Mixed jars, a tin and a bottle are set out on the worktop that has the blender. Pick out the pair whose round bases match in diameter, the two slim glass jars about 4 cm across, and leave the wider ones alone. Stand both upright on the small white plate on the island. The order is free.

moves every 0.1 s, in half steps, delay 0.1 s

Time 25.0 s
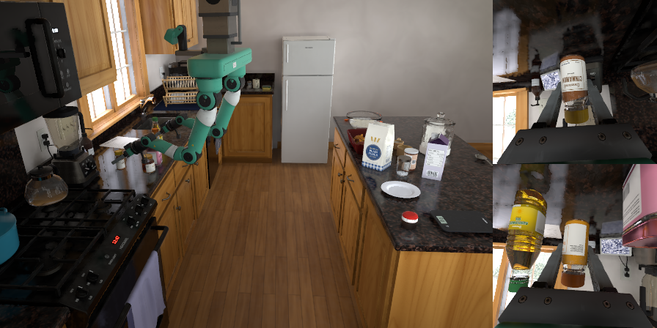C523 R349687803418553523473500404042e456666773 L322687707418553522474500403042e429666677

R500440500e500446500 L500438500e498444501
R500444500e500446500 L500444500e500446500
R500450500e502446499 L500450500e502446499
R500462500e504450499 L498462501e504450499
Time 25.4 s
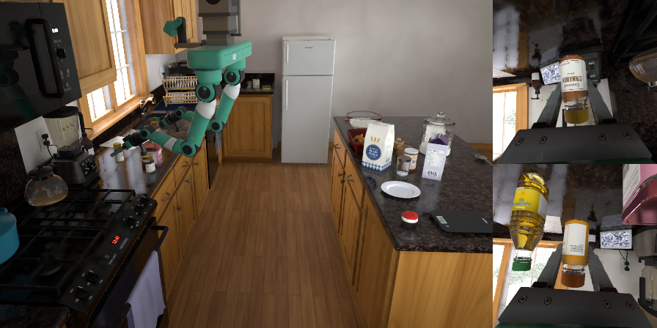C523 R349677803418553523473500404042e456657773 L322676707418553522474500403042e429657677

hold
L500492500
hold
hold
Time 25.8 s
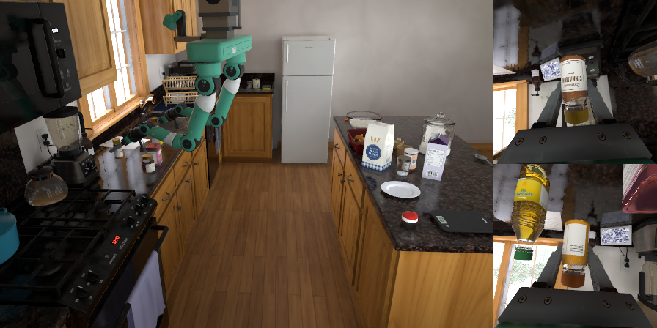C523 R349673803418553523473500404042e457653773 L322673707418553522474500403042e429653677

hold
B500499502
B502495513
B504489531
B507483548
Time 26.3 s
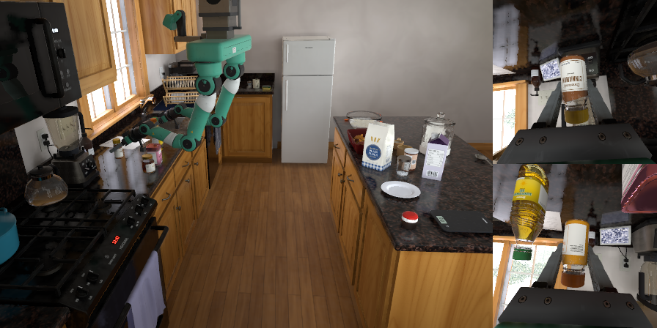C523 R347673801418553521476500403042e454653775 L322673704418553520476500403042e431653678

B508479557
B509479558
B507482550
B505487536
